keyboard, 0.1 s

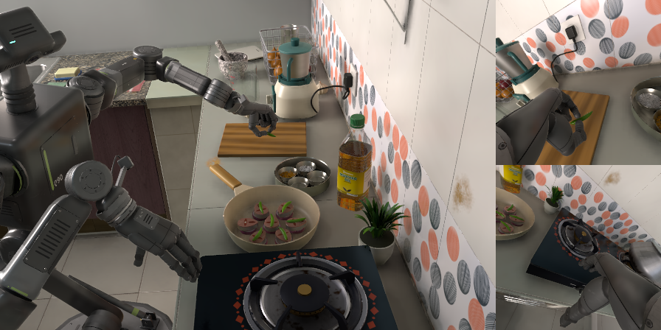R -198 646 670, 0 100 0, 98 0 -20, 96, tips 15 -12 123, 21 106 124, 4 106 125, -13 107 122, -28 104 102. L 15 761 1355, 28 95 -12, -78 15 -61, 0, tips 18 -35 106, 19 -54 108, 7 -43 71, -9 -41 63, -21 -40 57. Base. Camera 1631, -4 54 84, 100 7 0

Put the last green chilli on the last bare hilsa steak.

L> a3 s14 e5
